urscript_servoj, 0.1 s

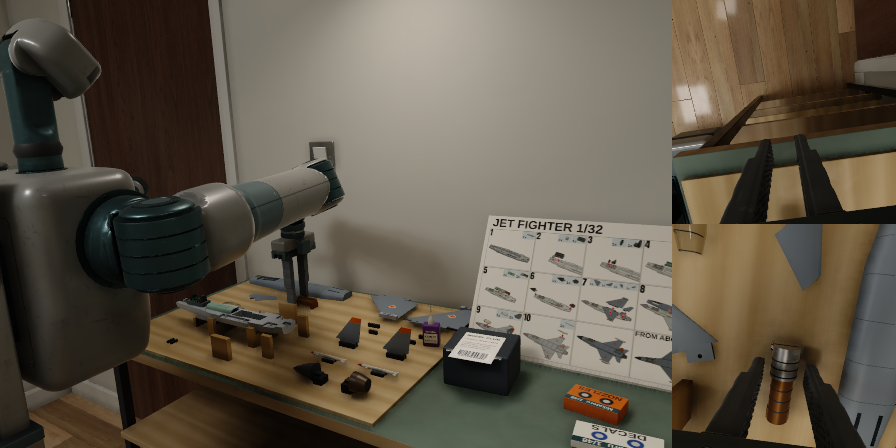R joints 93 -6 -111 51 -74 75 -35, 715 85 836, 0 0 -100, 100 -1 0, 43. L joints 112 72 -119 117 -88 80 -47, 496 434 888, 0 0 -100, 100 0 0, 24. Torso joints 647. Base. Camera -350 -816 1315, 80 57 -20, 57 -82 -6
servoj([1.6249, -0.0991, -1.9343, 0.8988, -1.2989, 1.3144, -0.6036]) # right
rq_move(170) # right
servoj([1.9487, 1.2489, -2.0692, 2.0413, -1.5322, 1.3886, -0.8151]) # left
rq_move(206) # left
set_torso([0.647])
set_base([0.000, 0.000, 0.0000])

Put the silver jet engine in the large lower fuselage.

servoj([1.6238, -0.1012, -1.9340, 0.8938, -1.2980, 1.3169, -0.6067]) # right
rq_move(175) # right
set_base([0.000, 0.000, 0.0005])
